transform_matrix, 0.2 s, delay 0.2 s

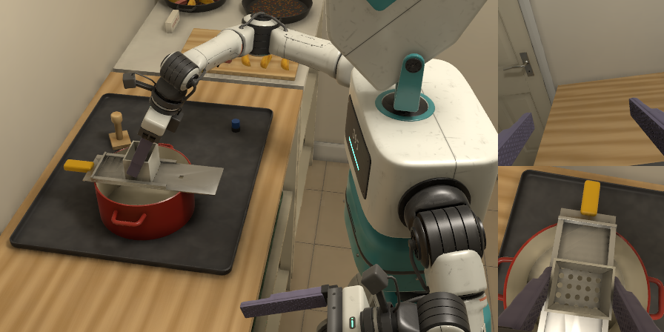R 572 -221 150, 41 -10 -91, -23 -97 0, 71. L 369 408 308, 93 -15 -33, -16 -99 -2, 128. Base. Camera 392 948 1054, -4 -78 -62, -100 6 0
right matrix: 0.884 -0.227 0.409 0.572 -0.205 -0.974 -0.098 -0.221 0.421 0.002 -0.907 0.150; gripper: 0.071
left matrix: 0.319 -0.162 0.934 0.369 -0.071 -0.987 -0.147 0.408 0.945 -0.020 -0.327 0.308; gripper: 0.128
base: 0.000 0.000 0.000

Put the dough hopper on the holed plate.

right matrix: 0.883 -0.228 0.410 0.572 -0.206 -0.974 -0.098 -0.221 0.422 0.002 -0.907 0.149; gripper: 0.090
